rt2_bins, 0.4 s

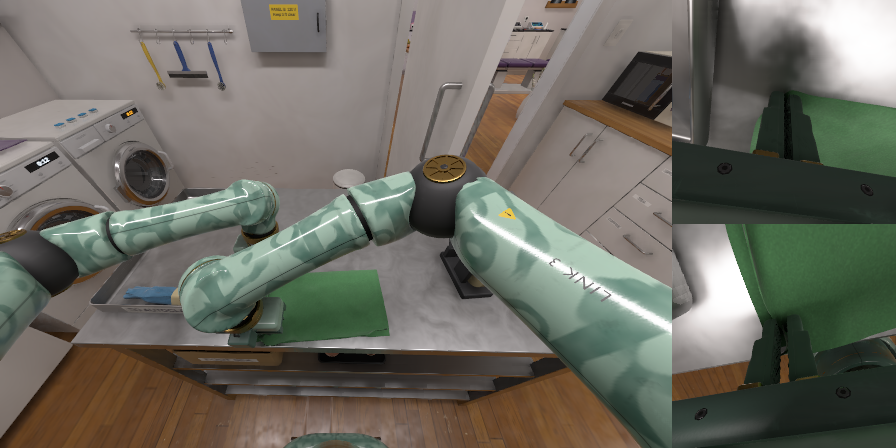R 329 142 17, 15 -1 -99, 0 -100 1, 8. L 445 147 15, -13 0 -99, 7 -100 -1, 3. Base. Head 0 45. Camera 162 0 477, 71 0 -71, 0 -100 0

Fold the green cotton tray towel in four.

0 128 136 130 120 128 128 171 128 128 128 128 128 128 244 128 128 128 128 128
